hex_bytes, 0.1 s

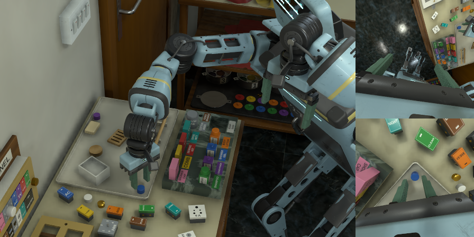R -76 1208 1143, 0 100 0, -74 0 -67, 36. L 276 821 1013, -1 100 0, -68 -1 73, 110. Base. Camera 1255, 2 64 76, 100 -3 0

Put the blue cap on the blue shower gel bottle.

8057FB8008007EB5BEAB2800800800800800800000800800800
